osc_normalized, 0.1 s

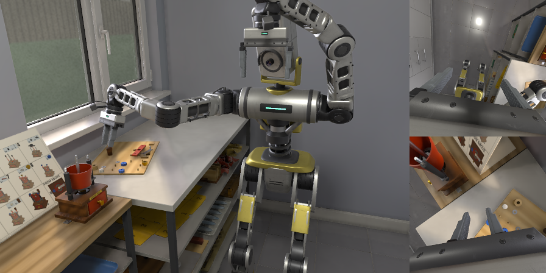R 299 -639 173, 33 -12 -94, -36 -93 0, 37. L 404 14 485, 0 0 -100, 0 -100 0, 110. Base. Camera 1306 192 624, -88 -35 -33, -36 93 -3

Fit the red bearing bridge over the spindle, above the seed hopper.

[-0.140, -0.025, -0.052, 0.007, 0.000, 0.071, 0.33, 0.000, 0.000, 0.000, 0.000, 0.000, 0.000, -1.00, 0.000, 0.000, 0.000]
